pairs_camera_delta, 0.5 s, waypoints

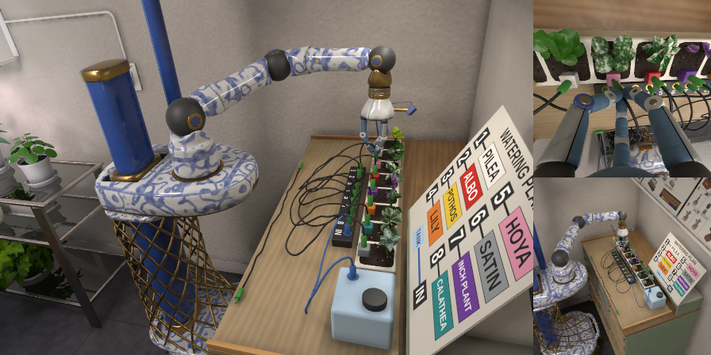R 323 -90 1138, 4 92 40, -74 30 -61, 1, tips 0 -8 145, 8 4 149, -8 3 148. Base. Camera 661, -11 -86 -50

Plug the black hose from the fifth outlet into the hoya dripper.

position x=+6 y=+1 z=+7 rotation rx=+3.7 ry=+1.3 rz=-3.0 grip=-1 thumb thumb_x=+0 thumb_y=+3 thumb_z=-1 index index_x=-13 index_y=-6 index_z=-7 middle middle_x=+11 middle_y=-5 middle_z=-6 | base forward=+0 left=+0 turn_left=+0.0
